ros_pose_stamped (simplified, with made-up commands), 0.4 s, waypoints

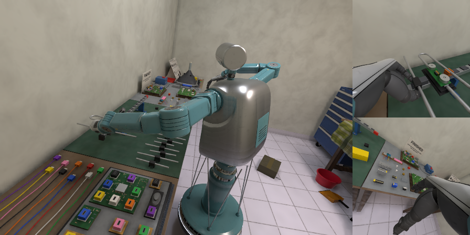R 414 -401 965, 0 0 -100, 100 0 0, 96, tips 15 -12 123, 21 106 124, 4 106 125. L 446 555 871, 31 -52 -80, -86 -51 -1, 17, tips 15 -24 124, 15 -67 126, 7 -45 62. Base. Camera -285 946 1376, 55 -71 -44, -74 -66 14
right_pose: {position: {x: 0.4138, y: -0.4009, z: 0.9654}, orientation: {x: -0.707, y: -0.707, z: 0.001, w: 0.001}}
right_gripper: {position: 0.0960}
right_thumb: {thumb_x: 0.0150, thumb_y: -0.0120, thumb_z: 0.1231}
right_index: {index_x: 0.0212, index_y: 0.1056, index_z: 0.1242}
right_middle: {middle_x: 0.0041, middle_y: 0.1063, middle_z: 0.1253}
left_pose: {position: {x: 0.4461, y: 0.5552, z: 0.8709}, orientation: {x: 0.823, y: -0.470, z: 0.280, w: 0.155}}
left_gripper: {position: 0.0168}
left_thumb: {thumb_x: 0.0147, thumb_y: -0.0242, thumb_z: 0.1243}
left_index: {index_x: 0.0150, index_y: -0.0673, index_z: 0.1257}
left_middle: {middle_x: 0.0066, middle_y: -0.0448, middle_z: 0.0623}
base: {forward: 0.0000, left: 0.0000, turn_left: 0.000}

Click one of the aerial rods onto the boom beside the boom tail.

right_pose: {position: {x: 0.4138, y: -0.4009, z: 0.9654}, orientation: {x: -0.707, y: -0.707, z: 0.000, w: 0.000}}
left_pose: {position: {x: 0.4457, y: 0.5557, z: 0.8713}, orientation: {x: 0.823, y: -0.470, z: 0.280, w: 0.155}}
left_gripper: {position: 0.0212}
left_thumb: {thumb_x: 0.0147, thumb_y: -0.0210, thumb_z: 0.1243}
left_index: {index_x: 0.0150, index_y: -0.0722, index_z: 0.1257}
left_middle: {middle_x: 0.0066, middle_y: -0.0430, middle_z: 0.0727}
base: {forward: -0.0001, left: 0.0000, turn_left: 0.000}
